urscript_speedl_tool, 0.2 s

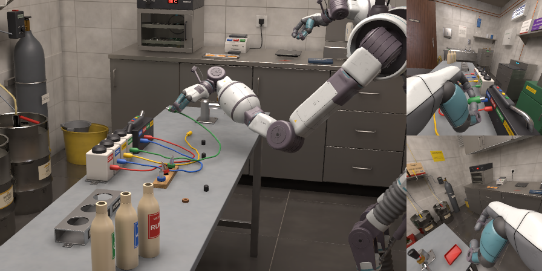R 451 399 3018, -63 76 -16, -25 0 97, 14, tips 24 34 133, 26 82 135, 9 54 92. L -118 638 2484, -69 72 -10, 11 24 96, 4, tips 24 -39 133, 27 -70 135, 9 -56 78. Base. Camera 1586, 0 28 96, 100 -1 0

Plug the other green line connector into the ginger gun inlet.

speedl(in_tool([0.000, 0.000, 0.000, 0.00, 0.00, 0.00]), a=5) # right
rq_move(225) # right
set_thumb([0.000, 0.000, 0.000]) # right
set_index([0.000, 0.000, 0.000]) # right
set_middle([0.000, 0.000, 0.000]) # right
speedl(in_tool([-0.001, 0.018, 0.200, 0.32, -0.56, 0.06]), a=5) # left
rq_move(255) # left
set_thumb([-0.004, -0.007, 0.000]) # left
set_index([0.003, 0.008, -0.004]) # left
set_middle([0.000, -0.003, 0.006]) # left
set_base([0.000, 0.000, 0.00])
